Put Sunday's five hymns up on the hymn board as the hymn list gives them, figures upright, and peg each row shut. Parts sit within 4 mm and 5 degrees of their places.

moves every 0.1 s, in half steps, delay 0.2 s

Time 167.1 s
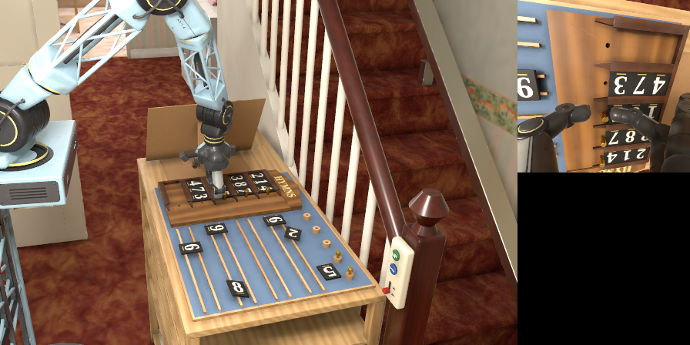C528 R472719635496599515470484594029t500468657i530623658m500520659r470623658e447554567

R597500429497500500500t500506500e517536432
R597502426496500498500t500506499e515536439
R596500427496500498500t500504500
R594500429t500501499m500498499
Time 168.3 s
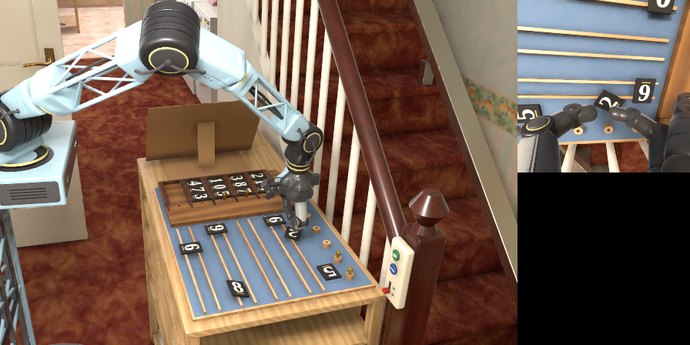C528 R533719589496599510469490595017t500479658i530622659m500518660r470622659e458580533

R594500431r500505496
R583502437
R569504449496500498500r500503497
R549510465
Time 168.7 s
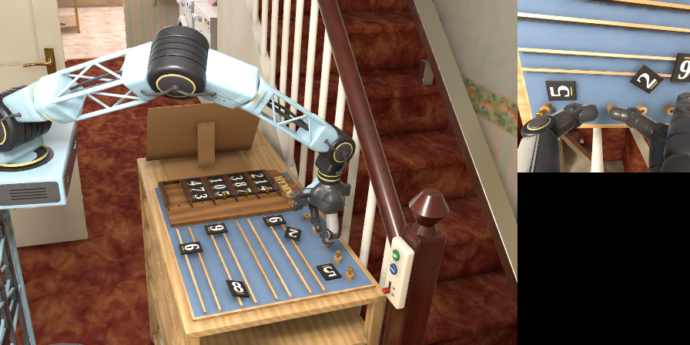C528 R552719575497600508469491595017t500479658i530622659m500519660r470624657e463591530

R530510480
R514508491497502497500
hold
R501500502
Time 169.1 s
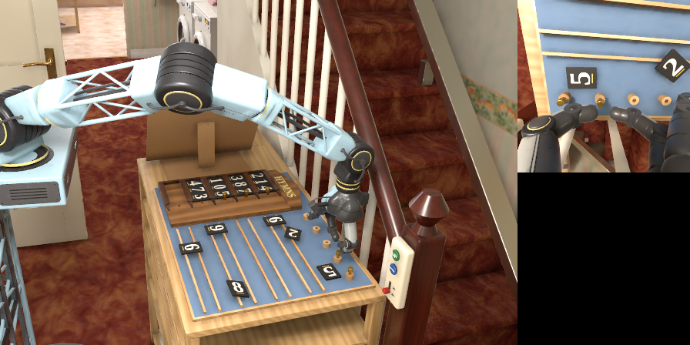C528 R559721569497600506469493595017t500479658i530622659m500519660r470625657e465597531

hold
R499502498
R499512498
R499524498
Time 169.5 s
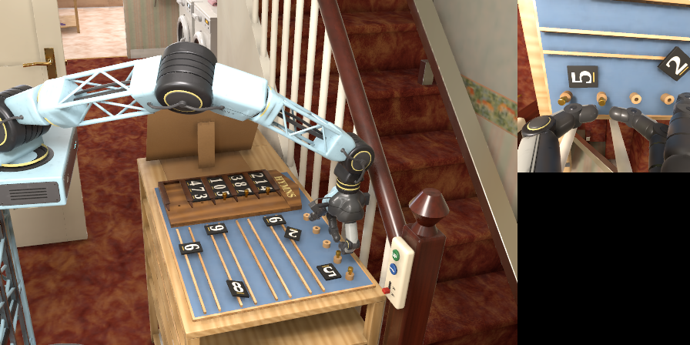C528 R559722569498600506470494595017t500479658i530622659m500519660r470625657e465596531

R500528500
R500522500
R500512500
R500508500
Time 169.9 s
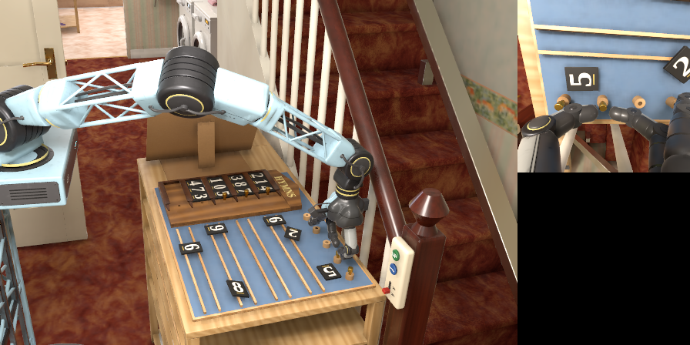C528 R559726569498600506470494595017t500479658i530622659m500519660r470625657e466599531

hold
hold
Rt500502500i500503497m500498500
Rt500505500m500495500
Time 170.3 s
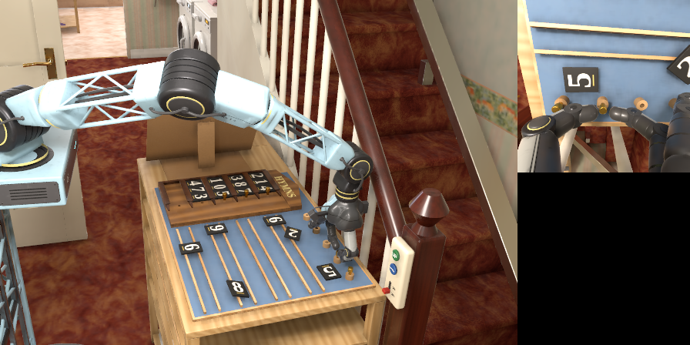C528 R559727569498600506470494595016t500479658i530622659m500519660r470625657e467600531

hold
Rt500505500i500503497m500495500
Rt500504500m500495500
Rt500501500m500498500
Rt500500499i500503498m500497498r500498502
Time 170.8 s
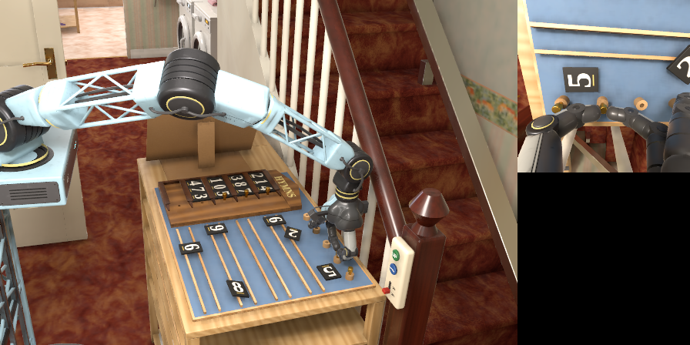C528 R559727569498600506470494595007t500484658i530621660m500514660r470625657e467600531

Rt500501498i500499500m500496497r500493506
Ri500496503
Rt500504498i500492506m500495498r500492506
Ri500492506m500494498r500492506
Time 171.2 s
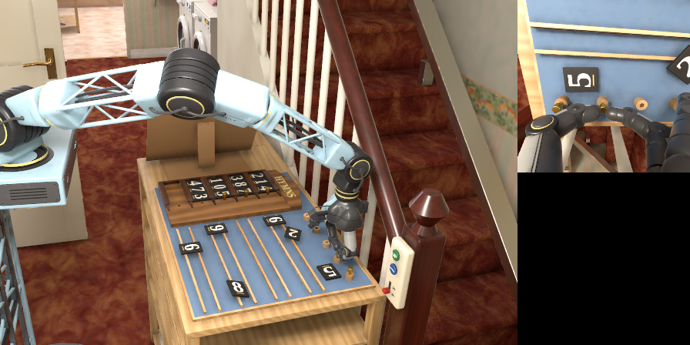C528 R559727569498600506470494595006t500483658i530620661m500513660r470620661e467600531

Ri500492506r500492506
Ri500492505r500492505
Ri500492505r500492505
R500494500i500492505r500492505
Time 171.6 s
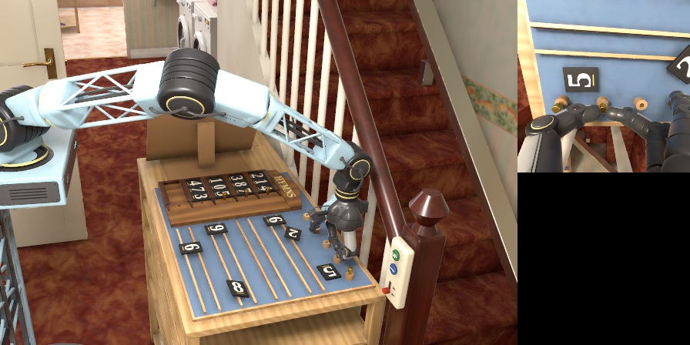C528 R559727569498600506470494595006t500483658i530611668m500512660r470611667e467600531

R500486500i500492505r500492505
R497468503i500492505r500492505
R488454507i500493504r500493504
R460456527
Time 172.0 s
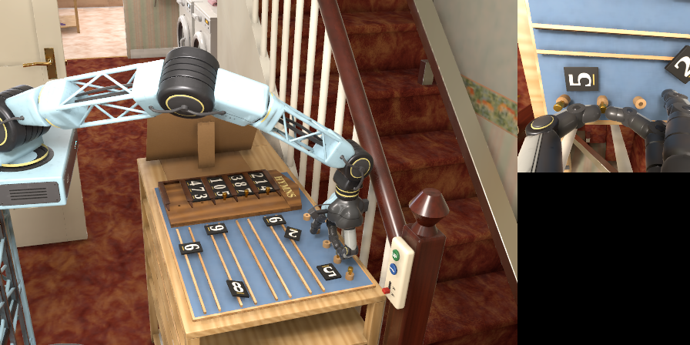C528 R559725569498600506470494595006t500483658i530601673m500512660r470602673e466598531

R430470547e472438497
R405484564
R395492570
R389498575
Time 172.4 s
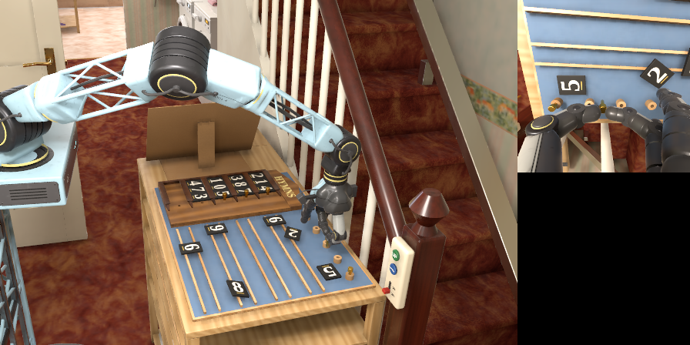C528 R549718576499600506470494595006t500483658i530597676m500512660r470598675e462589531

R387500574
R387500574
R389498575e478448533
R389500575
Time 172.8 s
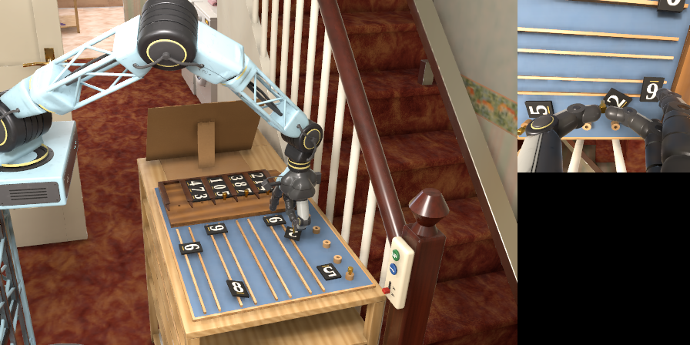C528 R524718593499600505470495595006t500483658i530597676m500512660r470598676e455571538

R389500575
R390500574
R391498576
R390498577
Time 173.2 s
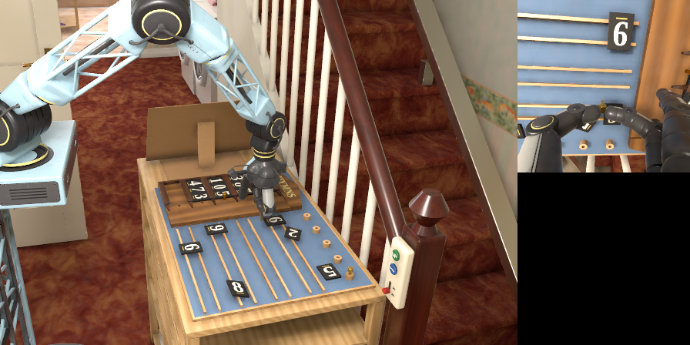C528 R504718606499600505470494595006t500483658i530597676m500512660r470598676e452564545

R389498575
R390498574
R396498572
R411502562e482478564
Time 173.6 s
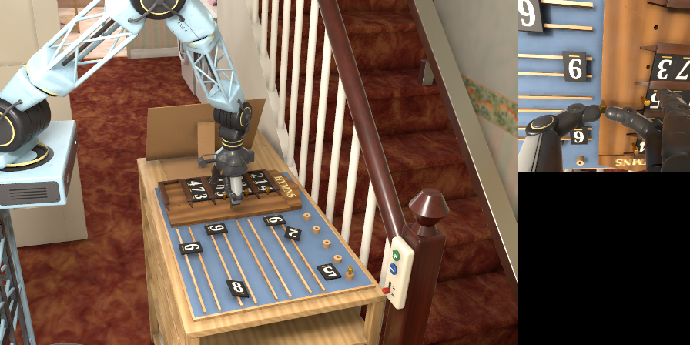C528 R478717623498600505470494595006t500483658i530597676m500512660r470598676e446552563

R427506549e488486551
R450508533e493494539
R468510521e497498528
R485508510e501502514
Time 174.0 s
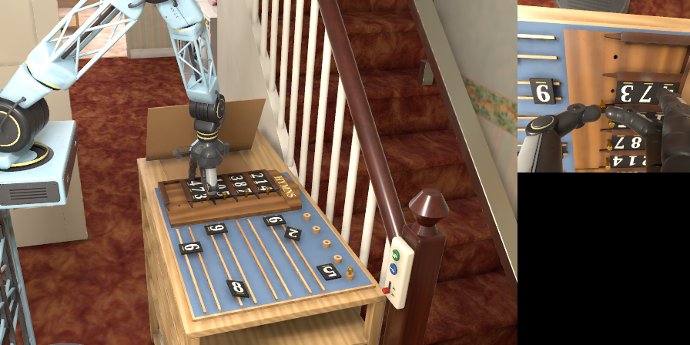C528 R463718633498600505470495595006t500483658i530597676m500512660r470598676e442549576

Re503500500
hold
R500500500502500499500
hold
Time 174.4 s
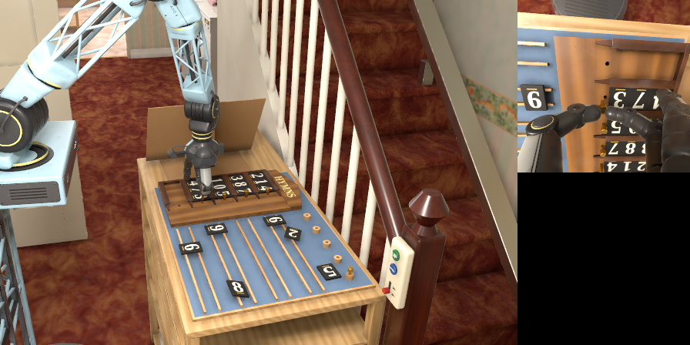C528 R461719635498600505470494595006t500483658i530597676m500512660r470598676e442549578

hold
R498506504
R495512509
R495516509
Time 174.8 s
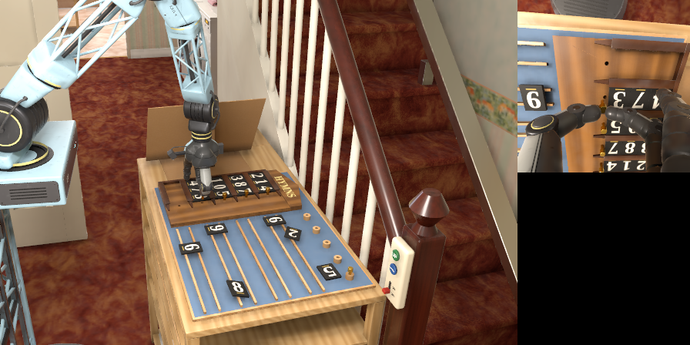C528 R461720635498600506470494595006t500483658i530597676m500512660r470598676e442549579

R498514504
R500512500
R500508500
R500508500
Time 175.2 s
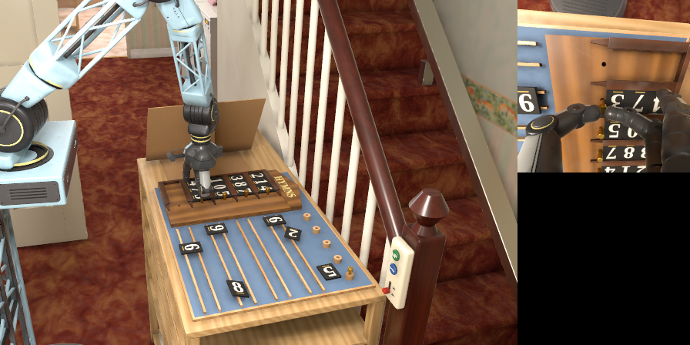C528 R460723636498600506470494595006t500483658i530597676m500512660r470598676e444551582

R500508500
hold
hold
hold
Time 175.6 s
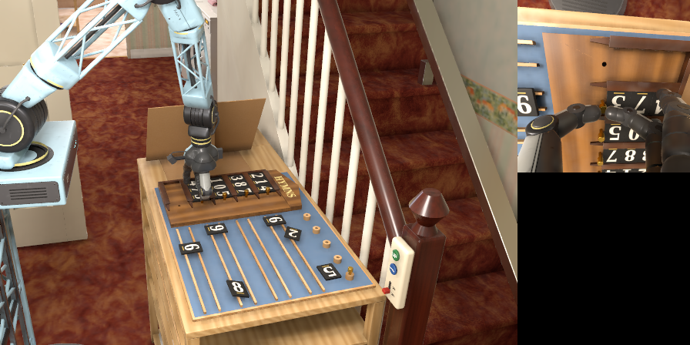C528 R460724636498600506470494595006t500483658i530597676m500512660r470598676e444552583

R499504498
R500510500
R500510500
R500506500t500503498m500496498r500499500
Rt500501499m500499499
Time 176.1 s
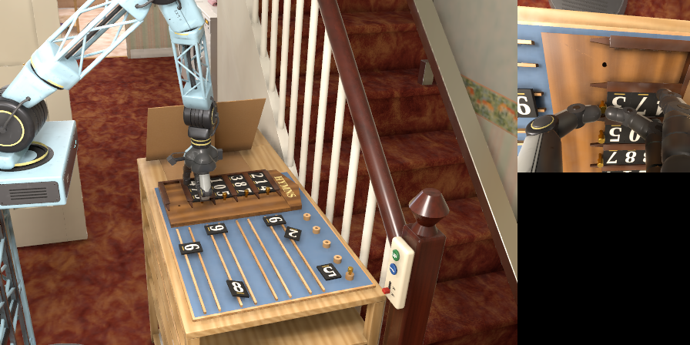C528 R460726636498600506470494595006t500483658i530597676m500512660r470598676e445552584

Rt500499500m500501500r500501500
Rr500501500
Rt500498500m500501500
Rt500498500m500502500
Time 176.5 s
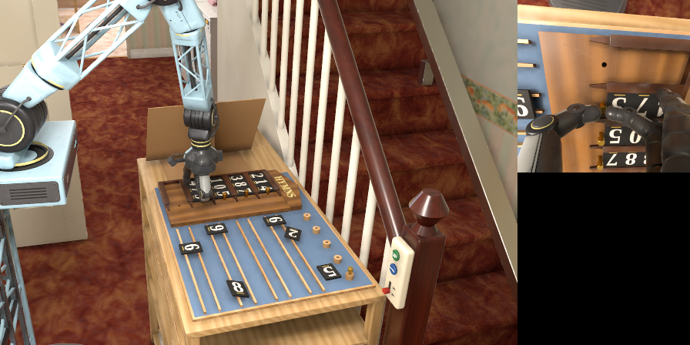C528 R460726636498600506470494595006t500483658i530597676m500513660r470598675e445553584

Rt500496500m500504500
Rt500496500i500509495m500506500r500509495
Rt500497500r500515491
Ri500521486m500503500r500520487
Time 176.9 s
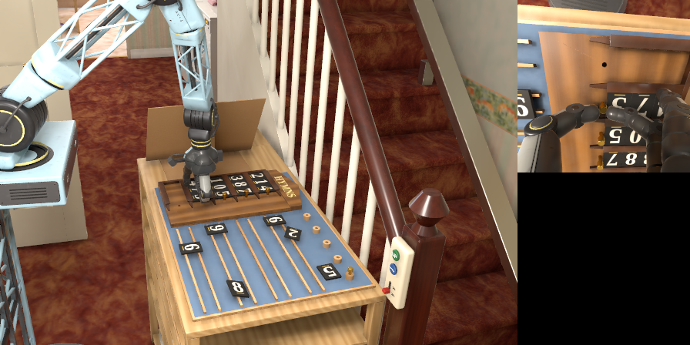C528 R460726636498600506470494595012t500481658i530597676m500515660r470598676e445553584

Ri500519486r500517487
Ri500515489r500512491
Ri500509493r500508493
Ri500505496
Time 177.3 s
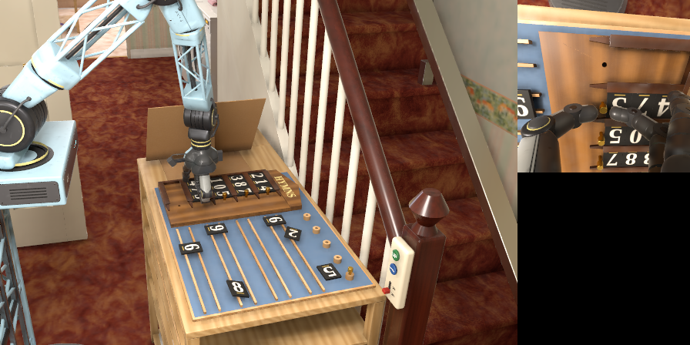C528 R460726636498600506470494595018t500479658i530618663m500519661r470618662e445553584

hold
hold
R502490499t500497500m500503500r500503497
R508480494500502500500t500494500m500507500r500503497
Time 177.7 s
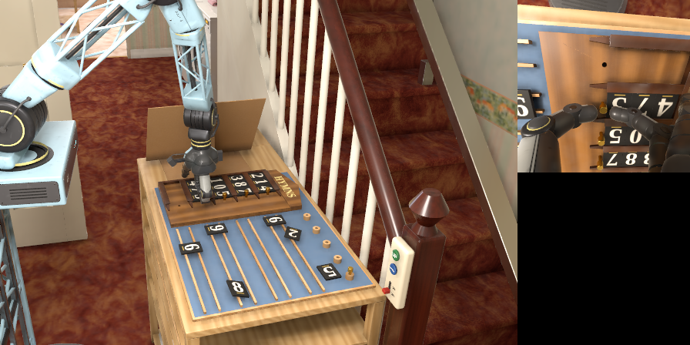C528 R460726636498600506470494595018t500478658i530624657m500519661r470620661e445553584

R524474478500520500500t500490500m500510499
R542480460500542500500t500488501m500511499r500503497
R561488445500568500500t500490500m500509500r500503497
R572494436500588500500r500503497
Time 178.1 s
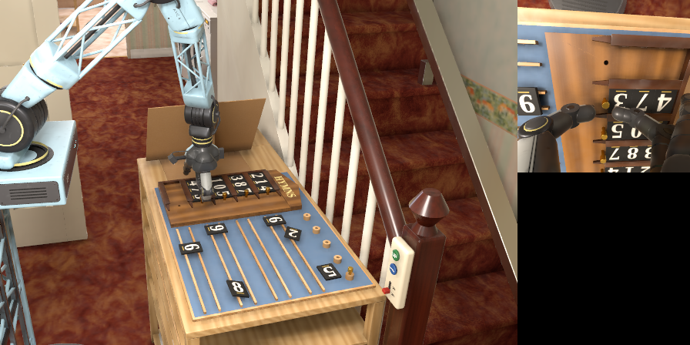C528 R462723635499600506474494596028t500474658i530624657m500525660r470619662e444551581

R577496432500602500500r500503497
R577498432500608500500
R577500432499612498500r500505496e499500506
R575500434499612498500e502502512
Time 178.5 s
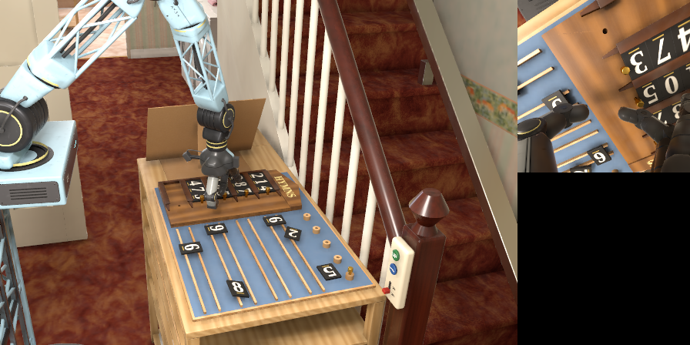C528 R478721621502600505541494591046t500464658i530624657m500533660r470616664e442549577

R575500434499612498500
R575498434500610497500r500505496
R577500432500610497500r500504496
R577500432500612500500
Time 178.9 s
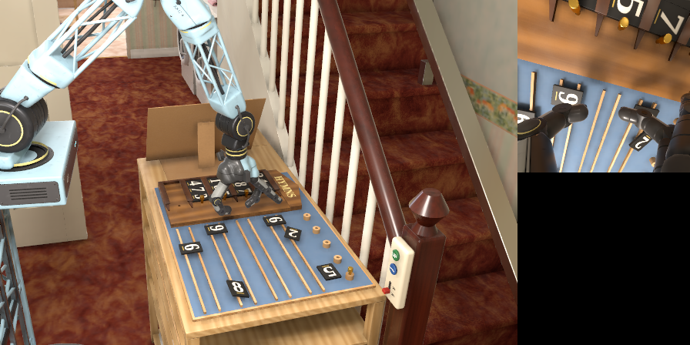C528 R492721609504600502590495543047t500464658i530624657m500533660r470620661e443549579

R578500434500612500500r500504496
R578498434499612498500r500503497
R575498434499610498500
R576498435499610498500e526534520
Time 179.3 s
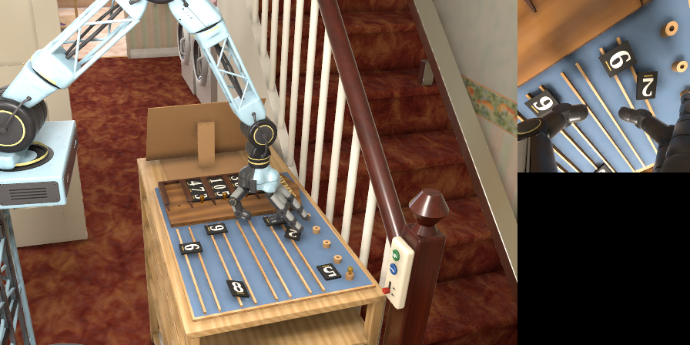C528 R509722593504600498589496455047t500464658i530624657m500533660r470621661e447554583

R578500434499610498500r500503497e531540516
R577500432500612497500e534546519
R577500432500612497500r500503497e535550521
R578500434500612497500r500503497
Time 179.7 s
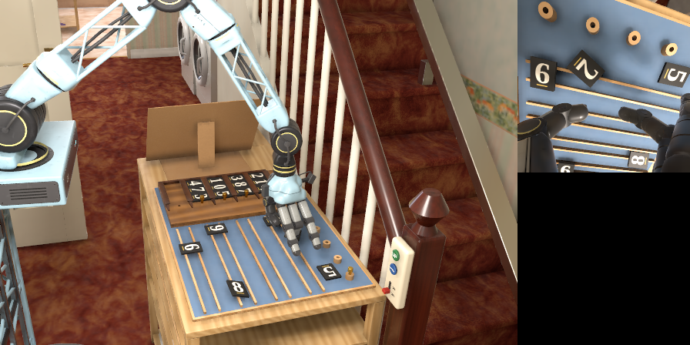C528 R523721581501600496540496408047t500464658i530624657m500533660r470620661e451560586

R578500434499610498500r500503497
R576504435502610499500r500503497
R569510439500604497500r500503497
R558518445500596497500
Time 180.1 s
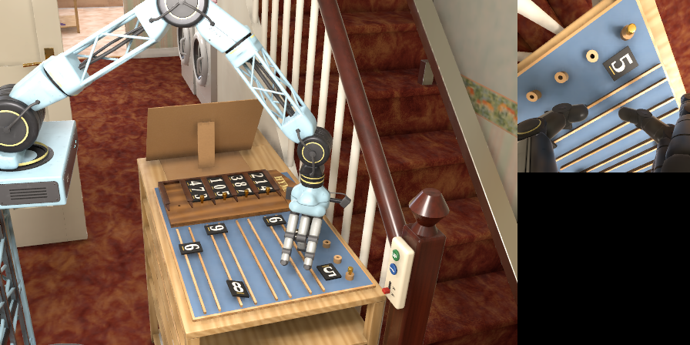C528 R539722567498600497461496408047t500464658i530624657m500533660r470617663e459571589

R539526466499578498500r500505496
R522526482499558498500r500506495
R508518494499532498500
Rr500505496
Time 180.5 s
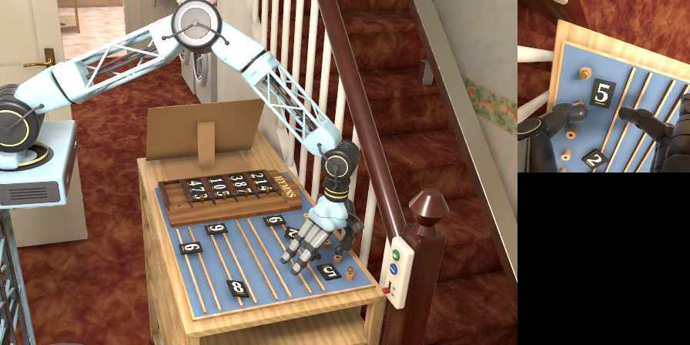C528 R551725557496600499412496453047t500464658i530624657m500533660r470616665e466585590

Rr500505496
Rr500505496
R498502501r500503497
R497518500
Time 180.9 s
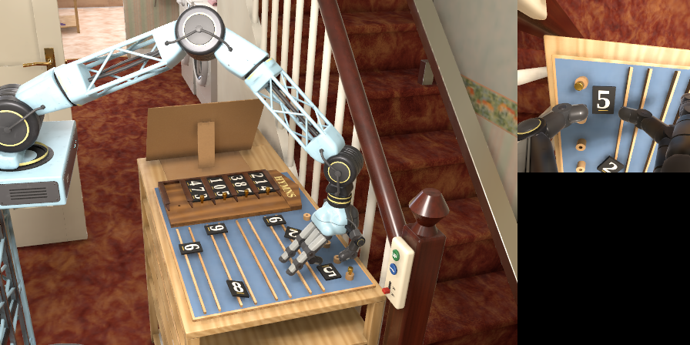C528 R552727556496600499406496466047t500464658i530624657m500533660r470622660e468588591

R496534498r500502498
R497538497
R500528497
R499516498
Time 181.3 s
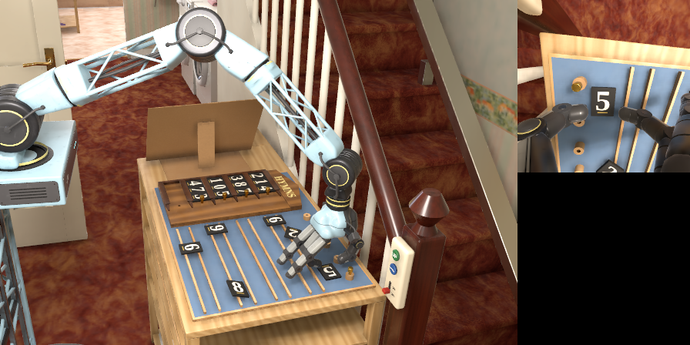C528 R551731556496600499406496466047t500464658i530624657m500533660r470624658e468590591

R499512498
hold
Rt500501500m500499500
Rt500504500m500496501
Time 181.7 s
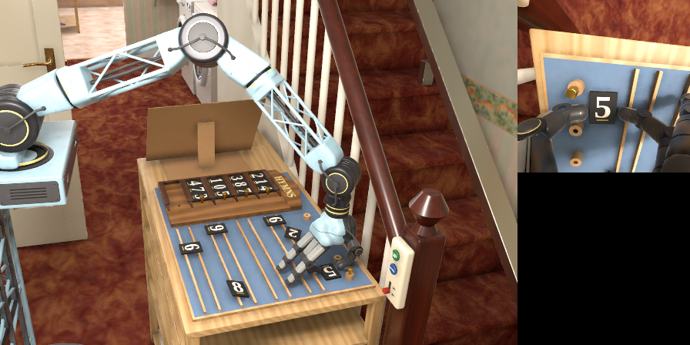C528 R551735556496600498406496466046t500464658i530624657m500533659r470625657e470593590

hold
Rm500496501
Rt500504500m500496501
Rt500505500m500495500
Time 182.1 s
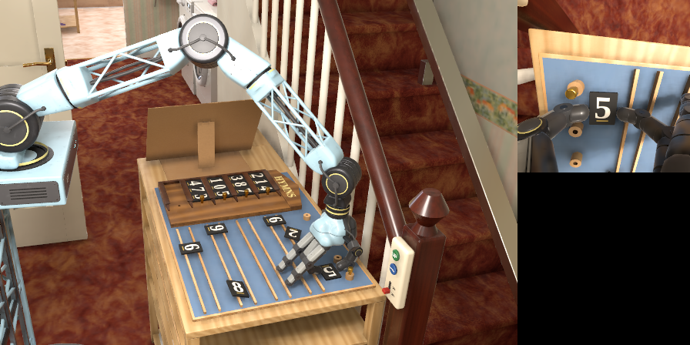C528 R551735556496600498406496466040t500466658i530624657m500529660r470625657e470593590

Rt500505500m500495500
Rt500501499i500499501m500497499r500499501
Rt500503498i500495505m500494497r500494505
Rt500504497i500493506m500491496r500493506
Ri500493506r500493506
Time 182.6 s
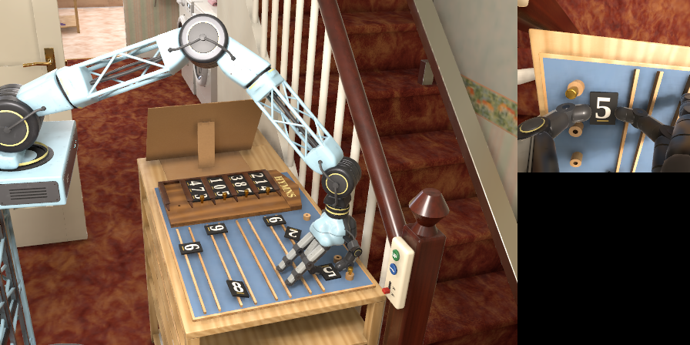C528 R551735556496600498406496466036t500468658i530623658m500528660r470623658e470593590

Rt500506498i500492506r500492506
Ri500492506r500492506
Ri500492506r500492506
Ri500492505r500492505
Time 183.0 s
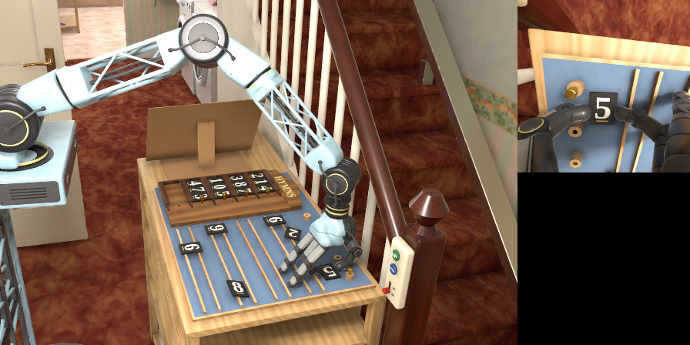C528 R551735556496600498406496466036t500468658i530614666m500527660r470614666e470593590

Ri500492505r500492505
R500498500t500505498i500494504m500492497
R501492502502498499500i500493504m500493497r500492505
R498474504502492499500r500492505
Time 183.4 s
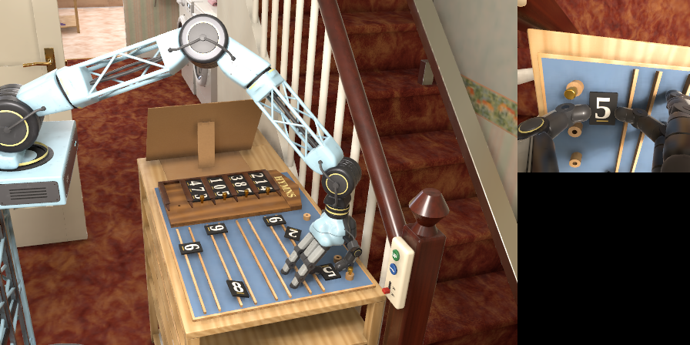C528 R551735555496600498406495466036t500468658i530608670m500527660r470608669e470593590

R488456507502484499500i500496502
R462448520500472500500t500504498i500497501r500497501
R435454537500466500500i500497501m500494498
R408472555500460500500
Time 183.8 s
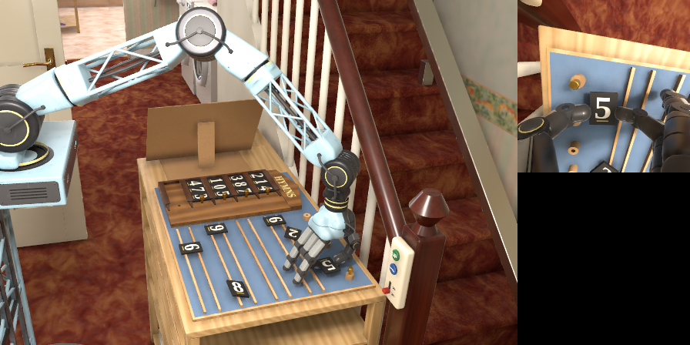C528 R550729557496600499409496459036t500468658i530602673m500527660r470601674e468589590

R391486563498458501500i500498501r500498501
R382496565498456501500
R382500568500456503500r500499500e447432520
R381500566498456504500t500504499e449438516
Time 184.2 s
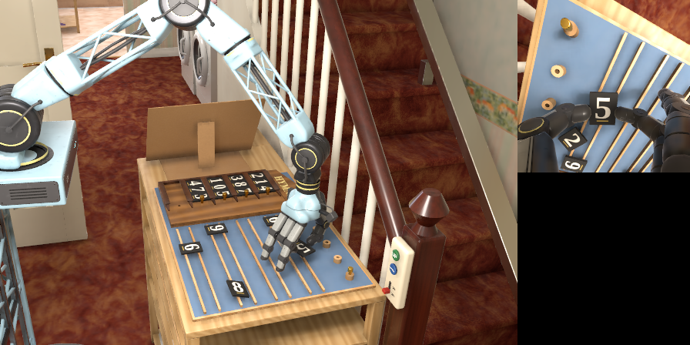C528 R530724567498600497425496434037t500468658i530599674m500528660r470600674e458572595

R381500566498456504500i500501499e448444519
R382498568500456503500
R382500568500456503500
R382500565498456501500
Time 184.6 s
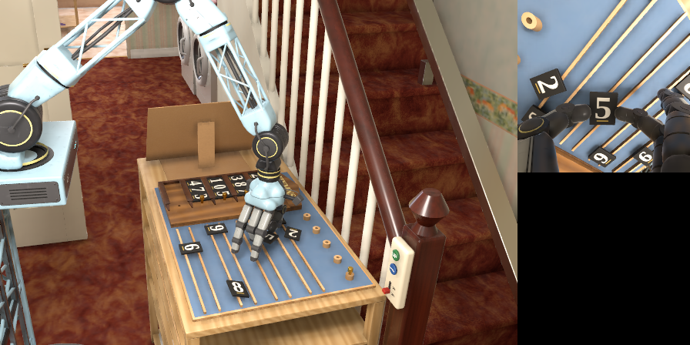C528 R506724581498600496449495414036t500468658i530599674m500528660r470599674e447558599

R382500568498456501500
R382498568500456503500
R382500565500456503500
R385500565498456501500
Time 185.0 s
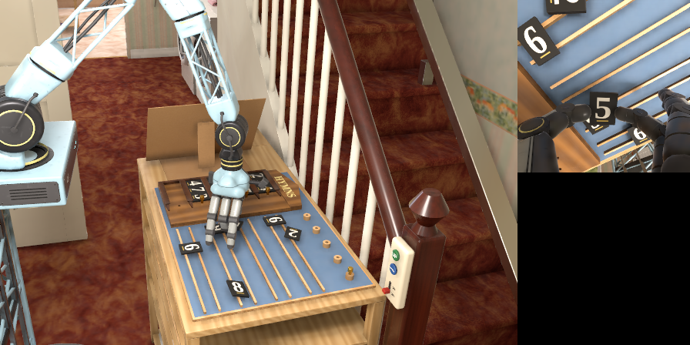C528 R482723595500600494478495402036t500468658i530599674m500528660r470599674e436549603

R390500564498456501500
R403502555498458501500
R423506542498462501500
R447508527498470501500
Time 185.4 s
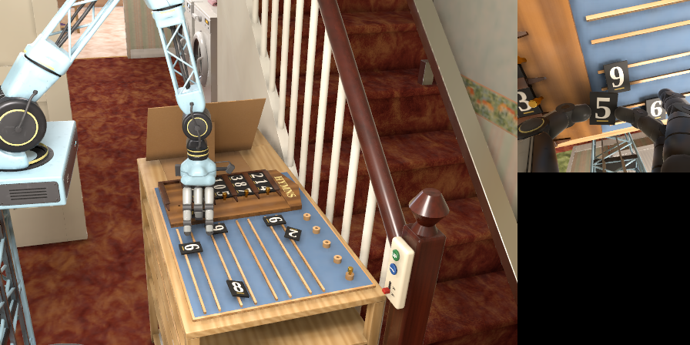C528 R457723609502600493514493401036t500468658i530599674m500528660r470599674e424542612

R467510519500478503500
R485508510500488503500
hold
R500500500
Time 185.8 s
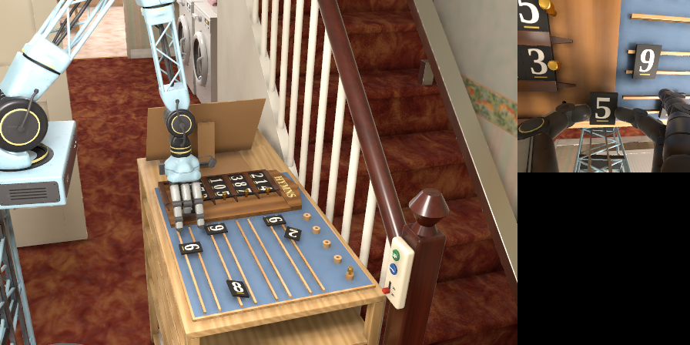C528 R449725613502600493530493405036t500468658i530599674m500528660r470599674e422542616

hold
R500502500
R500514503
R498526507502498499500
R498526504
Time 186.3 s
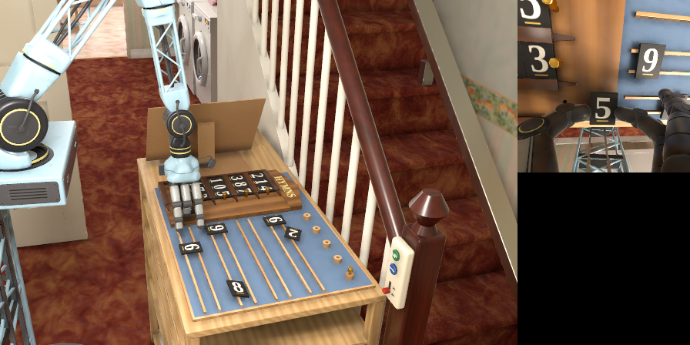C528 R449726613502600493530493405036t500468658i530599674m500528660r470599674e423544617

R498520501
R500510500500500500500
Rt500503499m500495498r500501500
R500502500t500501500m500498500r500501500
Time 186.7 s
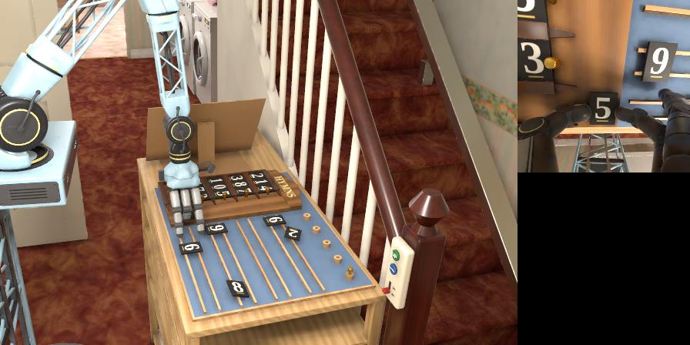C528 R448730614502600493531493405036t500468658i530599674m500528660r470599674e426547618

Rt500499500m500501500r500499500
Rr500499500
Rt500498500m500501500
Rt500498500m500502500
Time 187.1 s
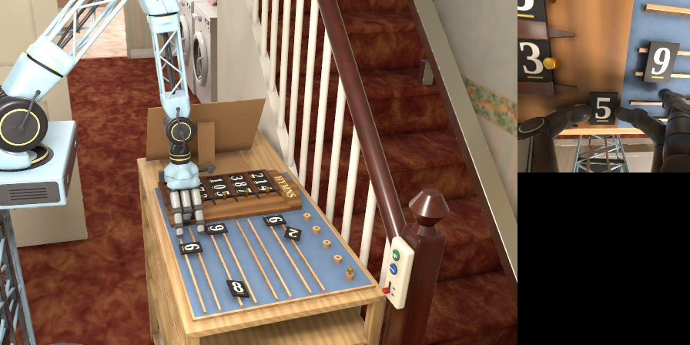C528 R448731614502600493531493405037t500468658i530599674m500528661r470599674e427547618

Rt500496500m500504500
Rt500495501i500508496m500506500r500509496
Rt500496500i500514491r500514492
Ri500516490r500516490
Ri500514490r500516489
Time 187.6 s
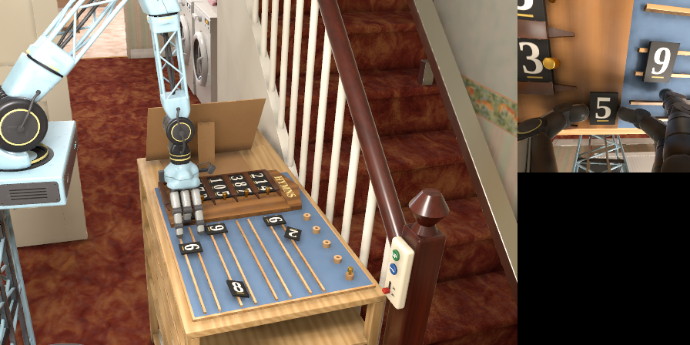C528 R448731614502600493531493405045t500464658i530603672m500533661r470603672e427547618

Ri500510493m500500499r500512491
Ri500508494r500509493
Ri500506496
Rt500500501i500504497r500504496
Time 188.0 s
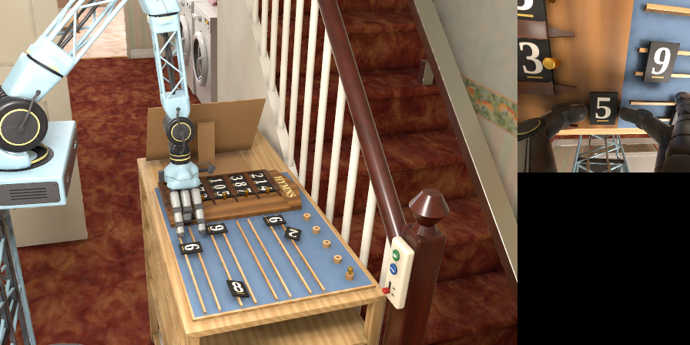C528 R448731614502600493531493405048t500463658i530620660m500534660r470621660e427547618

R500496500r500502498
R500484500
R500470500500498500500t500501499r500503497
R500466500500482500500t500501499
